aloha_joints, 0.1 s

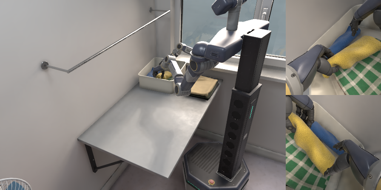R joints 10 44 -11 53 35 -66 -36, 655 -156 845, -1 11 -99, 85 53 5, 95, tips 15 -9 124, 21 100 126, 4 103 126, -12 104 122, -28 102 103. L joints -17 35 -16 70 -14 -69 42, 602 -4 854, 7 -7 -100, -99 -12 -7, 23, tips 16 -26 125, 21 -64 125, 4 -63 126, -12 -58 122, -28 -59 109. Torso joints 601. Base. Camera -543 1229 1808, 62 -55 -56, -70 -71 -7
[-0.299, 0.603, -0.283, 1.224, -0.245, -1.209, 0.740, 0.24, 0.016, -0.026, 0.125, 0.021, -0.064, 0.125, 0.004, -0.063, 0.126, -0.012, -0.058, 0.122, -0.028, -0.059, 0.109, 0.176, 0.764, -0.194, 0.931, 0.605, -1.153, -0.626, 0.99, 0.015, -0.009, 0.124, 0.021, 0.100, 0.126, 0.004, 0.103, 0.126, -0.012, 0.104, 0.122, -0.028, 0.102, 0.103, 0.601, 0.000, 0.000, 0.000]

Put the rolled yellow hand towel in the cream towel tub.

[-0.299, 0.603, -0.283, 1.224, -0.245, -1.209, 0.740, 0.08, 0.015, -0.029, 0.124, 0.021, -0.062, 0.124, 0.004, -0.063, 0.125, -0.012, -0.058, 0.122, -0.028, -0.059, 0.109, 0.174, 0.767, -0.188, 0.922, 0.613, -1.156, -0.618, 0.99, 0.015, -0.009, 0.124, 0.021, 0.102, 0.126, 0.004, 0.103, 0.126, -0.012, 0.103, 0.121, -0.028, 0.103, 0.104, 0.601, 0.000, 0.000, 0.000]
